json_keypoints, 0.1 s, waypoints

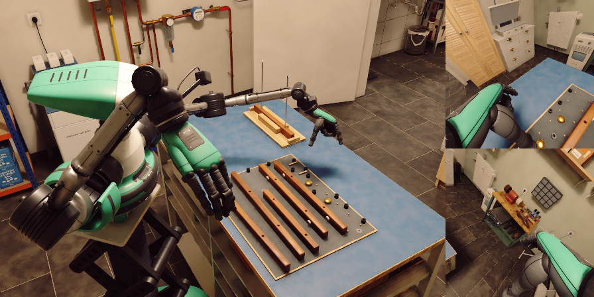R 430 -321 593, 0 0 -100, 88 -48 0, 96, tips 15 -12 123, 21 106 124, 4 106 125, -13 107 122, -28 104 102. L 604 475 187, 10 -40 -91, -90 -42 8, 72, tips 15 12 123, 15 -105 124, 6 -44 74, -10 -40 66, -21 -39 60. Base. Camera 646 -847 1096, -26 77 -58, 95 29 -5
{"right": {"points": [430.6, -321.4, 713.4, 379.4, -293.1, 593.6, 481.1, -348.7, 593.1], "thumb": [15.0, -12.0, 123.1], "index": [21.1, 105.6, 124.2], "middle": [4.0, 106.3, 125.3], "ring": [-12.5, 106.7, 121.6], "little": [-28.1, 104.4, 102.2]}, "left": {"points": [591.8, 523.1, 296.2, 562.9, 455.3, 191.0, 645.7, 494.2, 183.2], "thumb": [15.1, 12.2, 123.0], "index": [15.0, -105.5, 123.6], "middle": [6.1, -43.6, 74.4], "ring": [-9.6, -40.4, 65.9], "little": [-21.4, -38.8, 59.9]}, "base": [0.0, 0.0, 0.000]}

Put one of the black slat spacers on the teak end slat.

{"right": {"points": [430.4, -321.9, 713.5, 379.1, -293.6, 593.8, 481.0, -349.0, 593.2]}, "left": {"points": [615.1, 492.8, 279.9, 586.8, 421.9, 176.6, 670.2, 459.8, 168.6], "thumb": [15.0, 12.0, 123.1], "index": [15.4, -105.7, 124.2], "middle": [6.1, -43.4, 74.5], "ring": [-9.7, -39.6, 66.5], "little": [-21.2, -38.8, 59.8]}, "base": [0.0, 0.4, 0.000]}
